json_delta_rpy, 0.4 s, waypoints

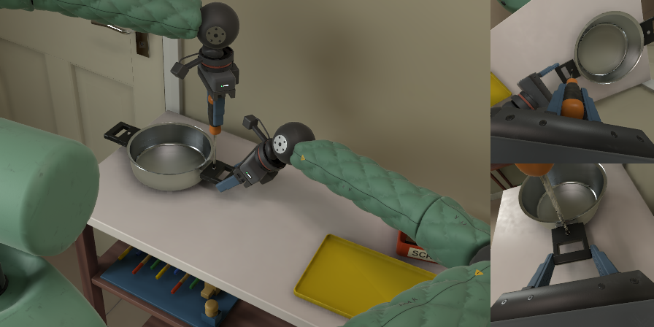R 754 107 46, -2 69 -73, 100 3 0, 66. L 754 151 198, 0 0 -100, 63 78 0, 28. Base. Camera -202 -455 972, 68 38 -62, 51 -86 4

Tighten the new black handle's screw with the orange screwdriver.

{"right": {"position": {"x": -0.3, "y": 0.0, "z": 0.0}, "rotation": {"roll": 0.0, "pitch": -0.3, "yaw": -0.1}, "grip": 0.51}, "left": {"position": {"x": -0.3, "y": 0.9, "z": -3.8}, "rotation": {"roll": -0.1, "pitch": 0.1, "yaw": -49.2}, "grip": 0.00}}
